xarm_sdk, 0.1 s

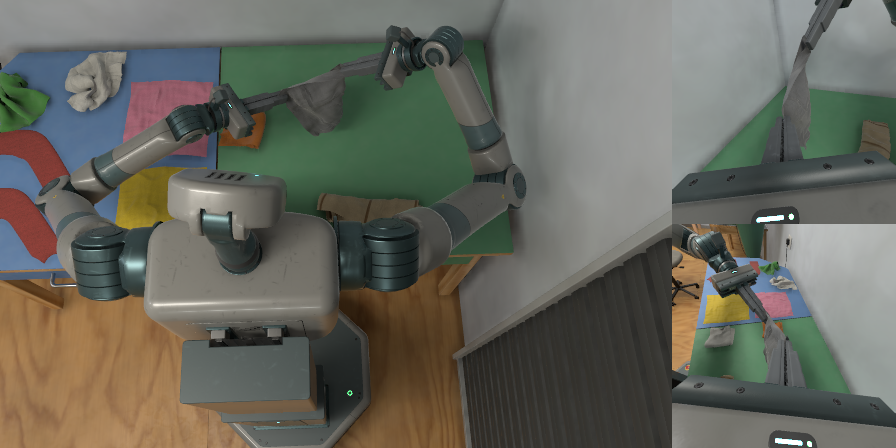R 586 -199 1192, 27 71 -65, 94 -34 2, 2. L 576 -34 1095, 49 -78 -38, -85 -53 -1, 2. Base. Camera -215 -135 2357, 34 -2 -94, -3 -100 1
right.set_servo_cartesian([585.7, -198.9, 1191.7, 178.3, -49.8, 71.4])
right.set_gripper_position(11)
left.set_servo_cartesian([575.9, -33.7, 1095.4, -179.0, -67.4, -59.2])
left.set_gripper_position(12)
base.move(0.0, 0.0, 0.0)

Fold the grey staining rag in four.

right.set_servo_cartesian([584.2, -207.2, 1178.8, 178.1, -48.3, 76.3])
right.set_gripper_position(0)
left.set_servo_cartesian([577.2, -30.1, 1104.1, -176.5, -62.1, -69.0])
left.set_gripper_position(4)
base.move(0.1, -0.1, 0.0)
